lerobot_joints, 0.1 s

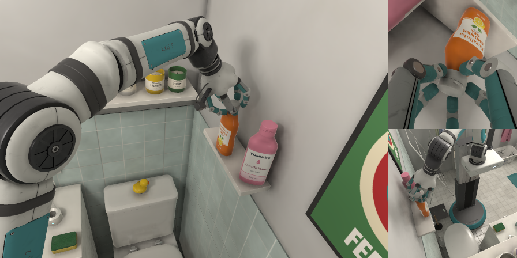R joints 48 15 78 -24 61 -26, 425 -545 179, 3 -57 -82, 96 -21 18, 39, tips 0 -25 147, 28 -8 147, 15 22 148, -18 25 148, -28 -8 147. Torso joints 951. Camera -148 -189 584, 73 -31 -61, -32 -94 10
{"j1.pos": 48.4, "j2.pos": 15.3, "j3.pos": 77.7, "j4.pos": -24.2, "j5.pos": 60.8, "j6.pos": -25.7, "grip.pos": 25, "thumb_x.pos": 0.0, "thumb_y.pos": -25.5, "thumb_z.pos": 147.4, "index_x.pos": 27.6, "index_y.pos": -8.3, "index_z.pos": 147.4, "middle_x.pos": 15.4, "middle_y.pos": 21.6, "middle_z.pos": 147.8, "ring_x.pos": -18.1, "ring_y.pos": 24.9, "ring_z.pos": 147.6, "little_x.pos": -28.0, "little_y.pos": -8.3, "little_z.pos": 147.5, "t1.pos": 951.4}

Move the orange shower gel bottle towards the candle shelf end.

{"j1.pos": 48.4, "j2.pos": 15.3, "j3.pos": 77.7, "j4.pos": -24.2, "j5.pos": 60.8, "j6.pos": -25.7, "grip.pos": 14, "thumb_x.pos": 0.0, "thumb_y.pos": -20.2, "thumb_z.pos": 144.3, "index_x.pos": 20.3, "index_y.pos": -6.4, "index_z.pos": 143.8, "middle_x.pos": 10.9, "middle_y.pos": 14.5, "middle_z.pos": 143.2, "ring_x.pos": -11.0, "ring_y.pos": 15.3, "ring_z.pos": 143.1, "little_x.pos": -20.1, "little_y.pos": -6.4, "little_z.pos": 143.9, "t1.pos": 951.4}
